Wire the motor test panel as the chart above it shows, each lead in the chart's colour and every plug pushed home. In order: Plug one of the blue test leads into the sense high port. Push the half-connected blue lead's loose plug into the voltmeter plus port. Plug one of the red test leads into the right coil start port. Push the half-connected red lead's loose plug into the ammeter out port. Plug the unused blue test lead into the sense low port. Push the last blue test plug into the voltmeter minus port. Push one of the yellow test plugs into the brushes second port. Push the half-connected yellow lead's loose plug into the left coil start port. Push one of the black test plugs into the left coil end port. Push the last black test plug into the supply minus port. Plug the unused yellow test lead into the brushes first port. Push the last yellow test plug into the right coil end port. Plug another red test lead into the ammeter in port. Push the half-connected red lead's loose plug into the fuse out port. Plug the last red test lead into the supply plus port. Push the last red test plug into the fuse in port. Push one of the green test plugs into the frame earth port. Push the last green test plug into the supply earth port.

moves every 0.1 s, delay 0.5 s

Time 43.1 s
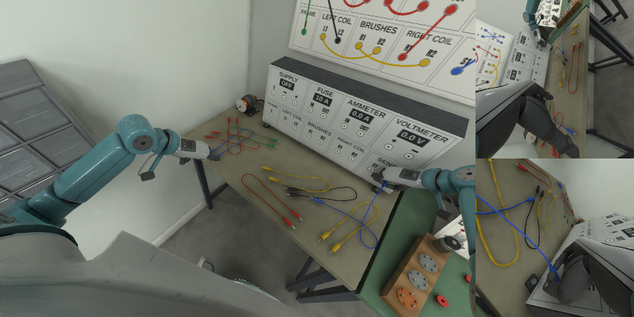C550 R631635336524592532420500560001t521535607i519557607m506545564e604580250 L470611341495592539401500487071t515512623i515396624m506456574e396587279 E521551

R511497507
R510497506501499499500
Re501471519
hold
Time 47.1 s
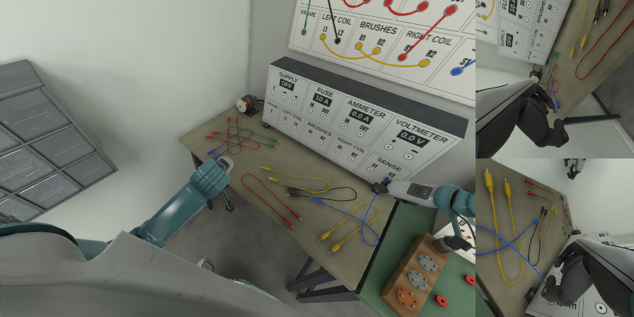C550 R618622313532586539422500562011t518528606i517566608m506543574e601597218 L482626337459588524449500414013t517474606i518437606m506457573e434609266 E521551

R501488459497513503500e489500471
R501491472498509503500
R501495486499506502500
R501499495
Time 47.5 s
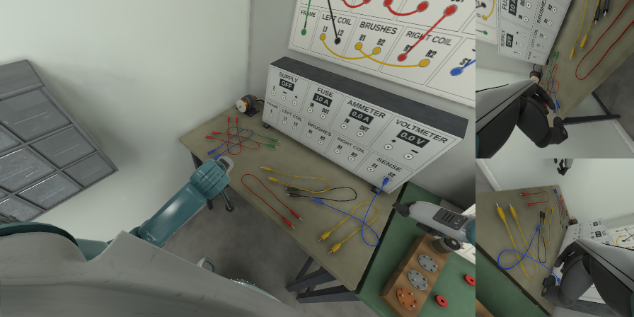C550 R618615290535590527440500580011t518528606i517566608m506543574e596600199 L482626337459588524449500414012t517473606i518435608m506457574e434609266 E521551

hold
R500500500
hold
B501499496
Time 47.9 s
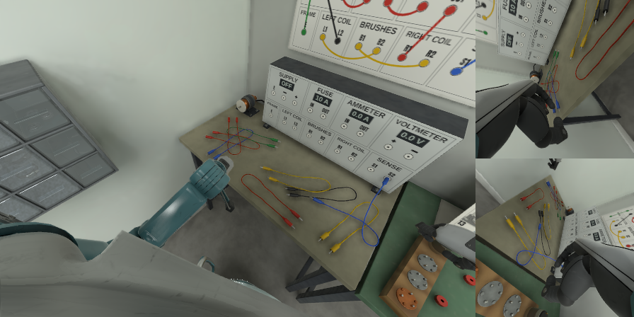C550 R618611277535592519452499588011t518528606i517566608m506543574e592600190 L482626337459588524449500414011t517472607i517434608m506457574e434609266 E521551

B503497485
B506495472
B508493459
B510491448
B512489439
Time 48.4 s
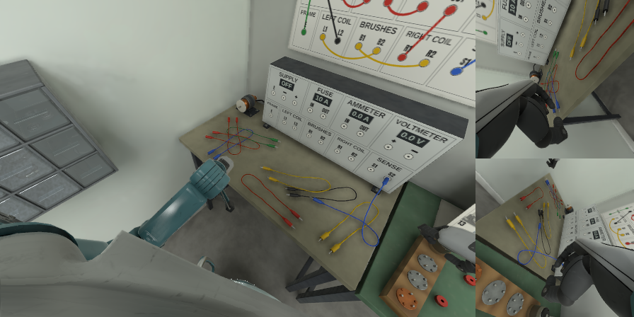C550 R618611277535592519453500588011t518528606i517566608m506543574e592600190 L482626337459588524449500414011t517472607i517434608m506457574e434609267 E521551

B513488433
B513487429
B514487426
B514487427
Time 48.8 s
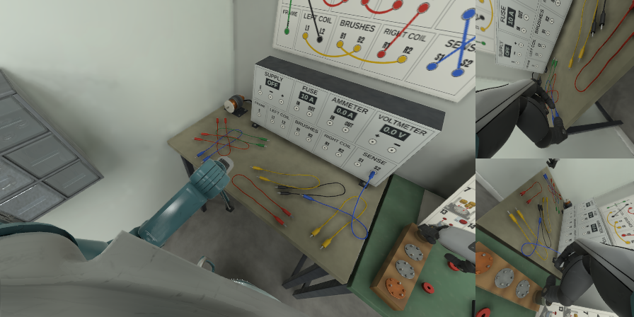C550 R618611277535592519453500588011t518528606i517566608m506543574e592599188 L482626337459588524449500414011t517472607i517434608m506457574e436609268 E521551

B513487430
B512488436
B511490443
B509492453
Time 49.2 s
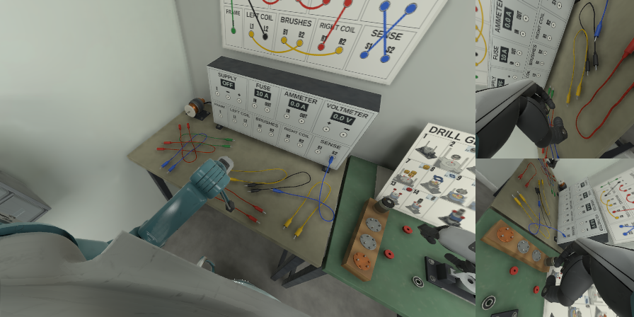C550 R618611277535592519453500588011t518528606i517566608m506543574e592599188 L482626337459588524449500414011t517472607i517434608m506457574e436609269 E521551

B507494465
B504496478
B502498490
hold
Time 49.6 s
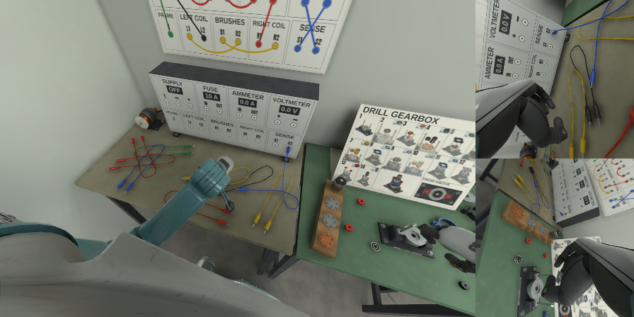C550 R618611277535592519453500588011t518528606i517566608m506543574e592600188 L481626337459588524449500414011t517472607i517434608m506457574e435609268 E521551

hold
hold
hold
L503502499500496500500
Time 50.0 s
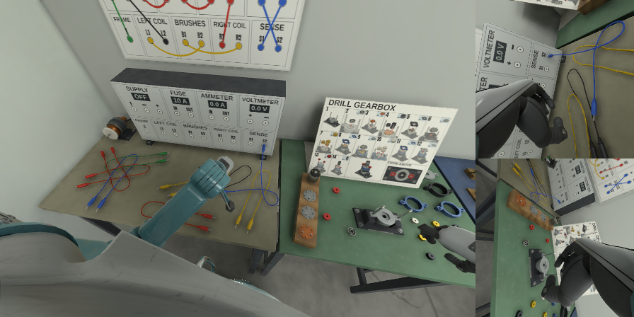C550 R618611277535592519453500588011t518528606i517566608m506543574e592600190 L482626337459588524449500414011t517472607i517434608m506457574e434609266 E521551

L505506498500490501500e512501504
L509511498501482502500e521501508
L512514497501475503500e533501505
L514516496501472503500
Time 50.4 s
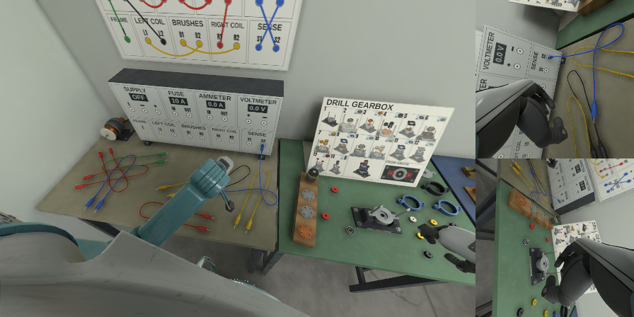C550 R618611277535592519453500588011t518528606i517566608m506543574e592600190 L482626337459588524449500414011t517472607i517434608m506457574e434609266 E521551

L514518495501473503500
L509522496501478503500
L503525497500485502500e514498503
L498522498500492501500e499499507
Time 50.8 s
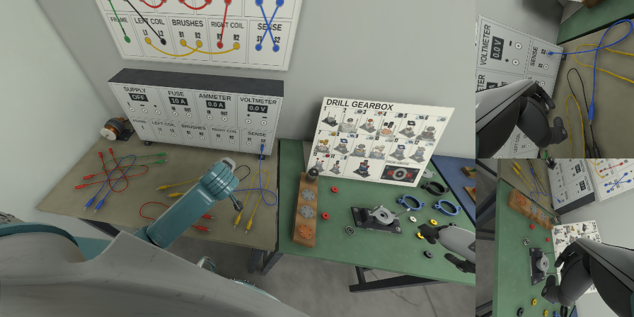C550 R618611277535592519453500588011t518528606i517566608m506543574e592599190 L484629336454587516466500406011t517472607i517434608m506457574e443610268 E521551

L496516500e493500505
L497509500
hold
hold
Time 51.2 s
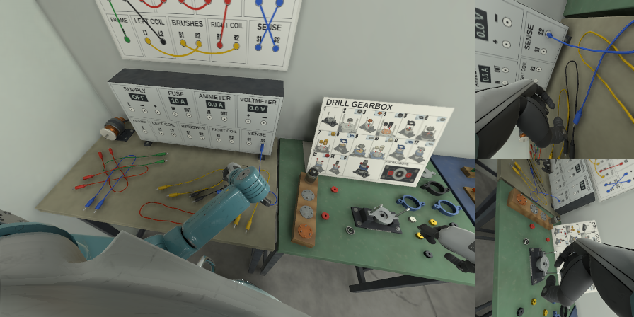C550 R618611277535592519453500588011t518528606i517566608m506543574e592600190 L488638334447585499502500400011t517472607i517434608m506457574e456609268 E521551

hold
hold
hold
hold
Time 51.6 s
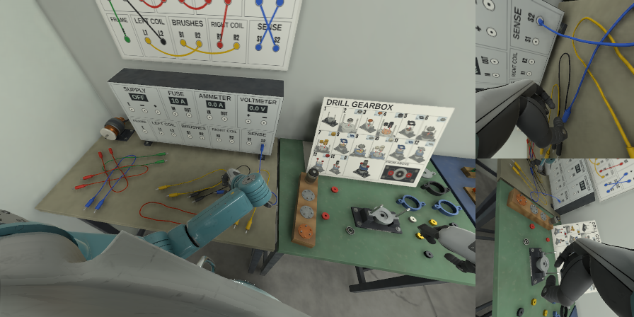C550 R618611277535592519453500588011t518528606i517566608m506543574e592600190 L487644333447585497506500400011t517472607i517434608m506457574e454609269 E521551

L495507501500499500500
L491514501
L492517501
L495515500
L497511500
L498508500
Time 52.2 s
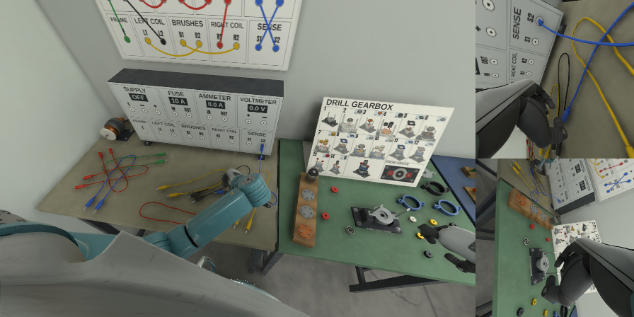C550 R618611277535592519453500588011t518528606i517566608m506543574e592600190 L487645333447585497507500400011t517472607i517434608m506457574e454609269 E521551

L499505500
L499504500
hold
hold
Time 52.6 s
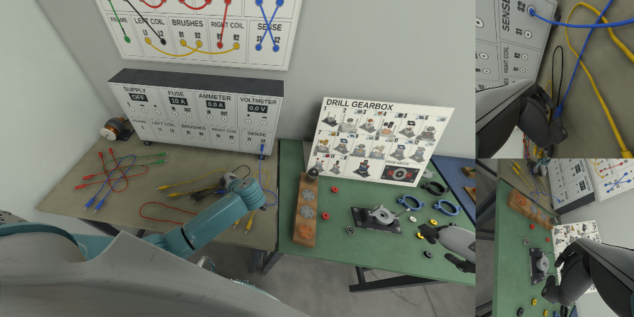C550 R618611277535592519453500588011t518528606i517566608m506543574e592600190 L484651333447585496507500400011t517472607i517434608m506457574e452610268 E521551

L500503499t500497500i500502501
L500504499t500495500i500504501
L500504499499500500500
Li500504501
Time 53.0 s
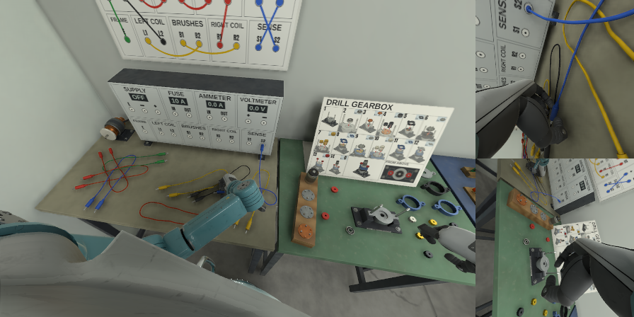C550 R618611277535592519453500588011t518528606i517566608m506543574e592600190 L484652334447585497507501400011t517472607i518435607m506457574e452610268 E521551

Lt500498500i500499500
hold
L500501497t500498500
L500497498t500498500
L500490499i500500501
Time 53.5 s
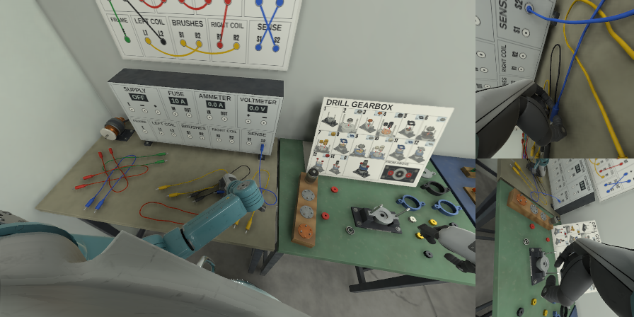C550 R618611277535592519453500588011t518528606i517566608m506543574e592600190 L484652334447585497507501400006t517467607i518437608m506457574e452610268 E521551

L501483500
L504476501t500499500
L506473501
L505477500t500499500
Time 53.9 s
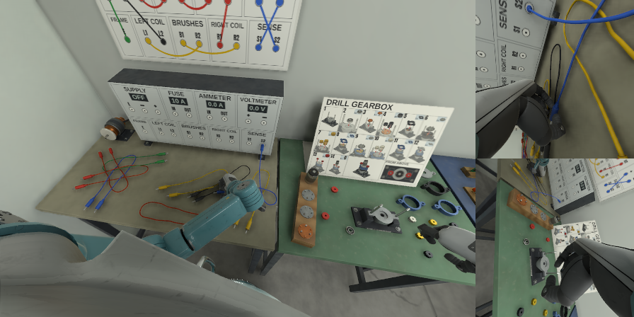C550 R618611277535592519453500588011t518528606i517566608m506543574e592600190 L484652334447585497507501400004t517465607i518435607m506457574e452610268 E521551

L504484500t500501500
L502492500t500501499i500503499
L501497500t500502500i500503500
Lt500498500i500505500
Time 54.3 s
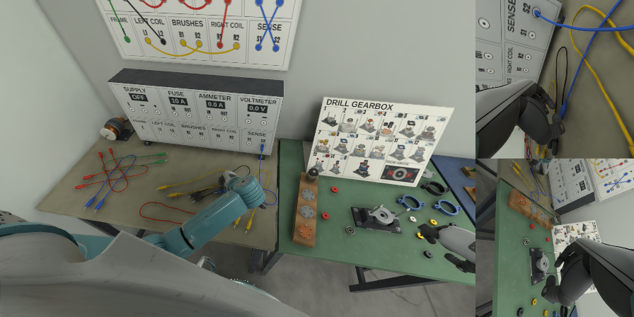C550 R618611277535592519453500588011t518528606i517566608m506543574e592599190 L485644334447585496507500400003t517464607i518435608m506457574e453609269 E521551

Lt500498500i500505500
Li501505500
Li501505500
Lt500499500i501505500
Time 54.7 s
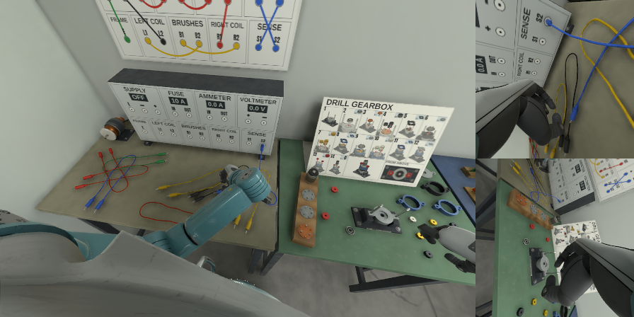C550 R618611277535592519453500588011t518528606i517566608m506543574e592600190 L486638334447585496507500400003t517464606i518436608m506457574e454609270 E521551

Lt500499500i500505500
L501498502500503500500t500498500i500505499
L503495504500508500500t500497500
L506490509500516499500t500496500e486499508
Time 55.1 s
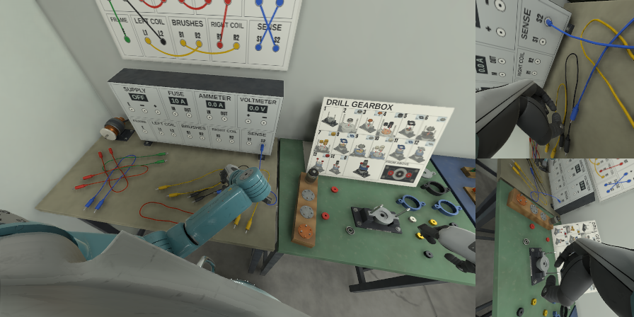C550 R618611277535592519453500588011t518528606i517566608m506543574e592600190 L486638334447585496507500400000t517463606i518442608m506457574e454609270 E521551

L509485513500524499500t500500499i500501500e480499512
L511481516500530499500t501499499i501503499m500500499e476498514
L512479517500533499500m500500497e474496516
L512478518500534499500t500498499m500500497
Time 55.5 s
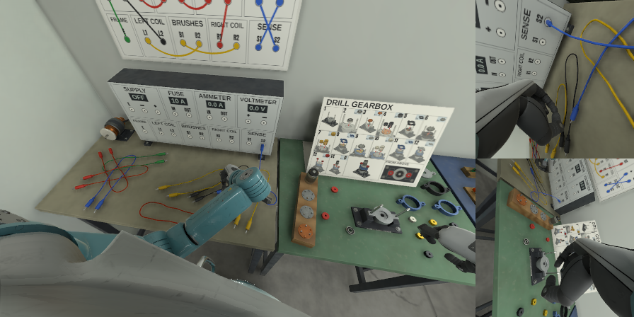C550 R618611277535592519453500588011t518528606i517566608m506543574e592600190 L486638334447585498504500400000t518461606i519448608m506457574e453609270 E521551

L512479518500534499500t500498499m500500497
L512479518500534499500m500500497
L512479518499534499500
L512478518499534499500
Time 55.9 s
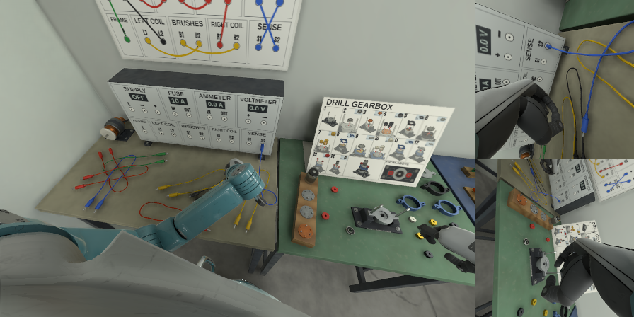C550 R618611277535592519453500588011t518528606i517566608m506543574e592599190 L491631341451585517468500405000t518460606i519449608m506457573e444608276 E521551

L512478518499534499500
L512479518499534500500
L512479519499534500500
L512481521499532500500
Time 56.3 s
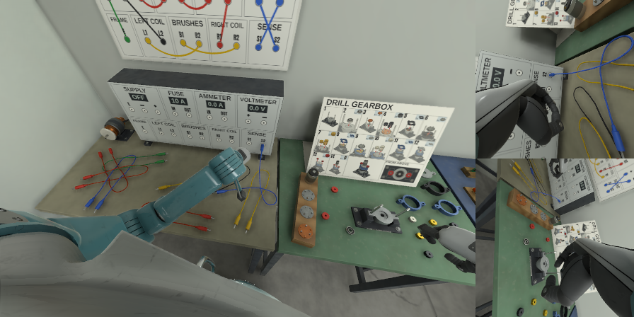C550 R618611277535592519453500588011t518528606i517566608m506543574e592599190 L496622349466586538426500433000t518460606i520449608m506457569e433603286 E521551

L511484524499528499500
L509488527499520499500
L508494529499512499500
L506498524499506500500
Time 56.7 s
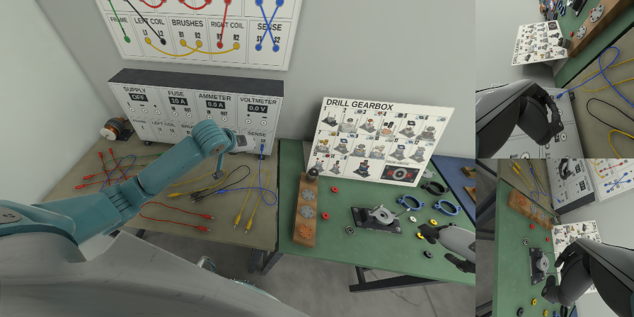C550 R618611277535592519453500588011t518528606i517566608m506543574e592599190 L503612357488586549403499477000t518460606i520449608m506457568e426593299 E521551

L504500517
L502501510
hold
hold
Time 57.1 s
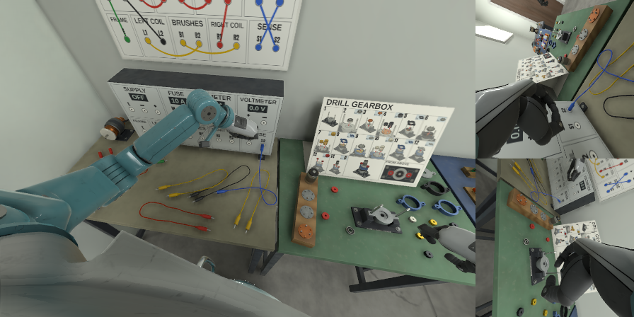C550 R618611277535592519453500588011t518528606i517566608m506543574e592599190 L508606368506587550401500512000t518460606i520449608m506457568e428584309 E521551

hold
Lt500499499i500501499
hold
hold
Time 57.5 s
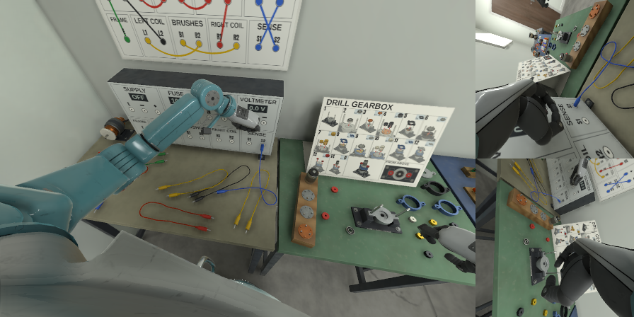C550 R618611277535592519453500588011t518528606i517566608m506543574e592599190 L509606374508587549401500516000t518460606i520449608m506457568e431582312 E521551

L499500499
L498497491t500500499i500500499
L497495482500499500500t500505501i499493500m500500503
L495495473500494500500t500510501i498487500m500500502
L493499468500489500500t500511502i498487501m500500502
L493506471501480500500t500507501m500500502
L494513478501473500500t500502499m500500504e502523477
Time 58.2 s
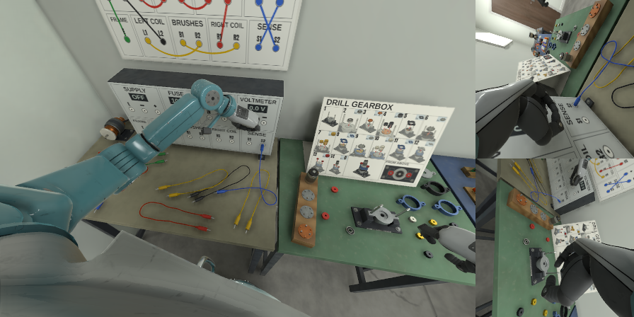C550 R618611277535592519453500588011t518528606i517566608m506543574e592599190 L509606374508587549401500516000t518461606i520449608m506457568e430582311 E521551

L494516483500469500500t500500499e512525476
L493517486500467500500
L493519487501466500500
L493519487501466501500
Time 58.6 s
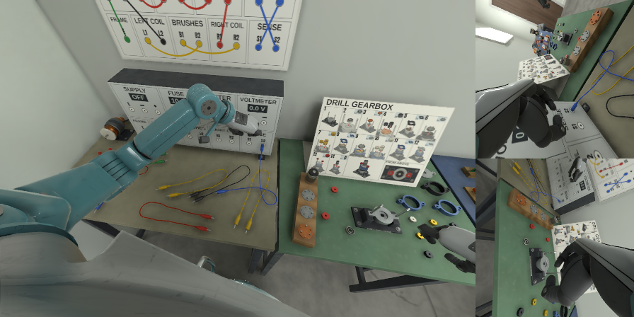C550 R618611277535592519453500588011t518528606i517566608m506543574e592600190 L506605362502587550400500504010t517471607i518436608m506457571e425587305 E521551

L494519486501466501500
L493519486501466501500
L493519486501466501500
L493519486500466501500
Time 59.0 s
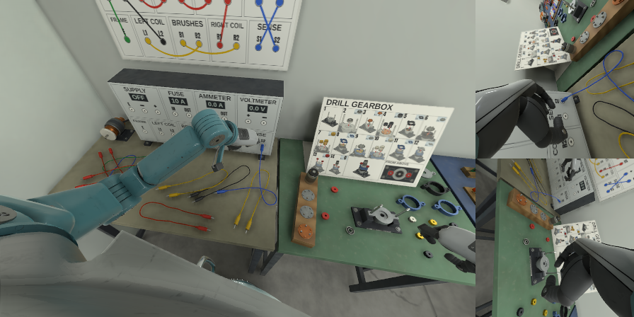C550 R618611277535592519453500588011t518528606i517566608m506543574e592600190 L502612355480587546409500459011t518471606i517434608m506457574e431597295 E521551

L494519486500467501500
L493519486500467502500
L493519487500467502500
L493520488501469501500
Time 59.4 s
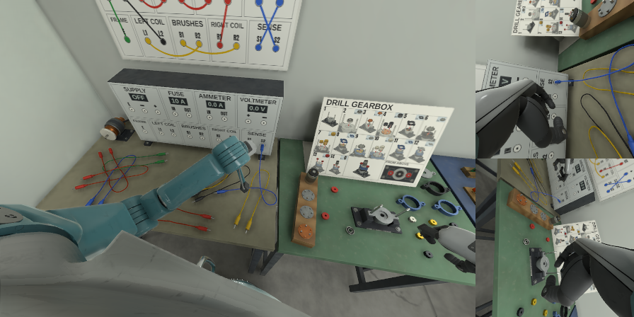C550 R618611277535592519453500588011t518528606i517566608m506543574e592600190 L499620348460586531440500420011t517471606i517434608m506457574e443604286 E521551

L492523489501476501500
L491526491500483501500
L493523495500491500500e500501497
L495517498e496502499
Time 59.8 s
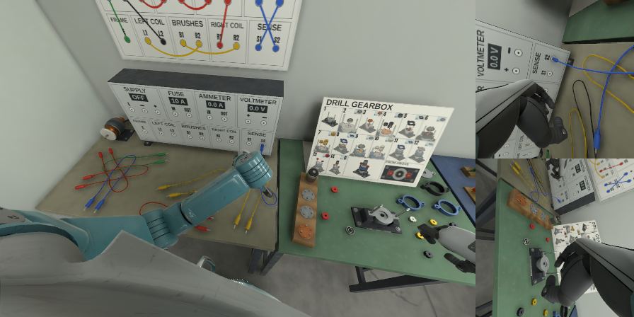C550 R618611277535592519453500588011t518528606i517566608m506543574e592600190 L495628341448585508485500401011t517471606i517434608m506457574e456606280 E521551

L497509500500499500500
hold
hold
L500500500
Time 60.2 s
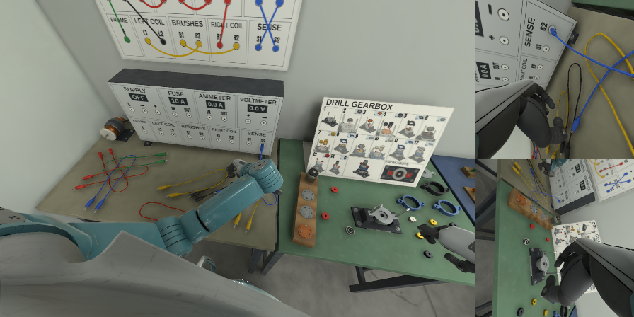C550 R618611277535592519453500588011t518528606i517566608m506543574e592600190 L492638336448585491517500402011t517471606i517434608m506457574e461606277 E521551

hold
hold
hold
L501511500
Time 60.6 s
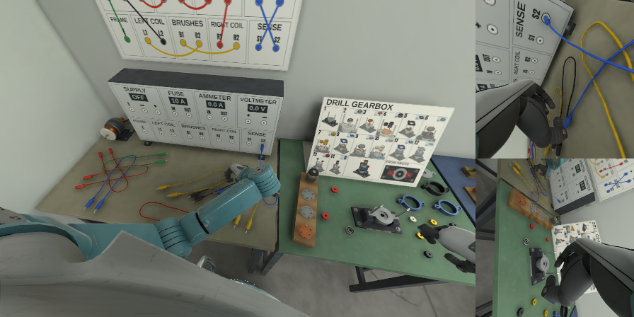C550 R618611277535592519453500588011t518528606i517566608m506543574e592600190 L491642336448585490519500402011t517471606i517434608m506457574e460606276 E521551

L502521500499500500500
L502523500e499499502
L501518500e496499507
L499512500e494500505
L496507500e495501500
L492503499e492502497
L488501497
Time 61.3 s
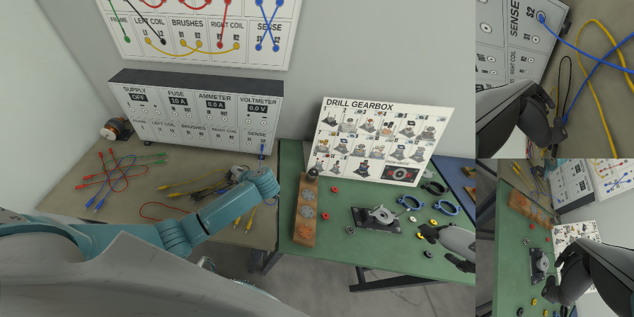C550 R618611277535592519453500588011t518528606i517566608m506543574e592599190 L491647336448585489519500402011t517471606i517434608m506457574e460606276 E521551

L485501497
L484502497
L489503498i500501500
L493504498
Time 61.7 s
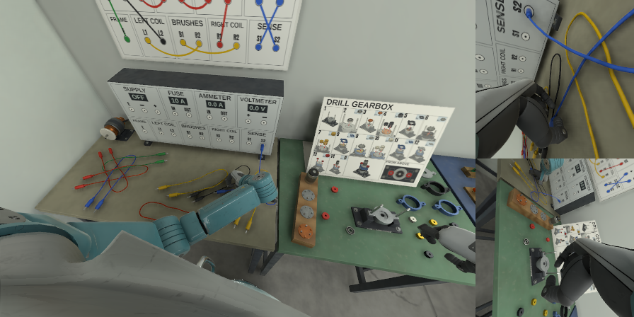C550 R618611277535592519453500588011t518528606i517566608m506543574e592599190 L490652336448585490519500402011t517471606i517434608m506457574e458606277 E521551

hold
hold
Li500499501
hold
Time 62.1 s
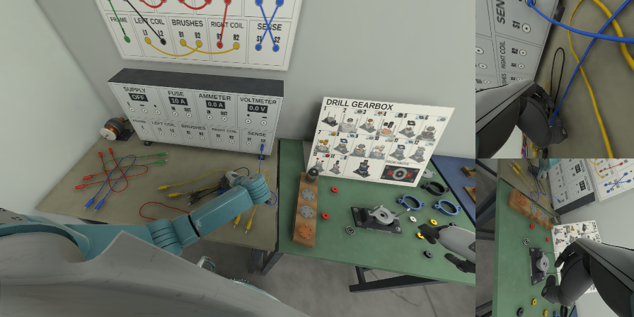C550 R618611277535592519453500588011t518528606i517566608m506543574e592599190 L485652335448585490519500402011t517471606i518434608m506457574e453608276 E521551

L498503499499500500500t500497500i500502501
Lt500495500i500504501
hold
Lt500497500i500502501
Li500499501
Lt500498500
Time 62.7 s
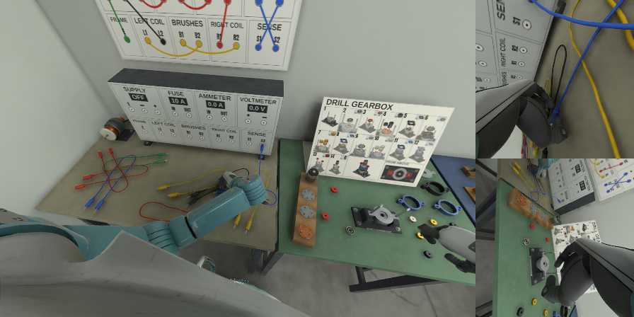C550 R618611277535592519453500588011t518528606i517566608m506543574e592600190 L484652335448585490519500402011t517471606i518435607m506457574e452608275 E521551

Lt500498500
Lt500498500
Lt500498500
Lt500498500
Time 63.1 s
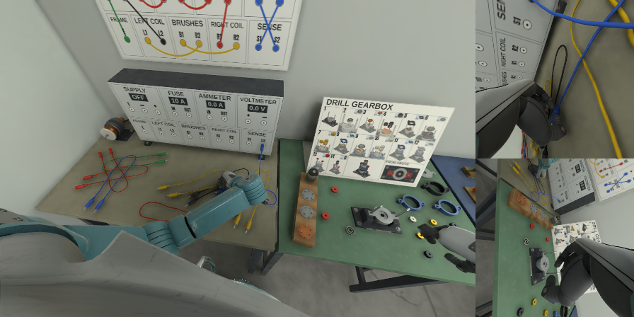C550 R618611277535592519453500588011t518528606i517566608m506543574e592600190 L484652335448585491519500402005t518466607i518437607m506457574e452608275 E521551

hold
hold
hold
Lt500504499
